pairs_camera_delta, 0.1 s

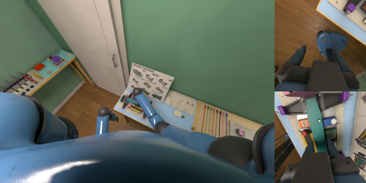R 1 115 901, 0 50 87, 45 -78 44, 46. L -224 247 806, 0 49 87, 99 9 -5, 94. Base. Camera 1727, 0 -50 -87

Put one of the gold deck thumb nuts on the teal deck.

R: position x=+9 y=-10 z=-24 rotation rx=-0.1 ry=+0.9 rz=+1.5 | L: position x=+0 y=+0 z=+0 | base forward=+0 left=+0 turn_left=+0.0
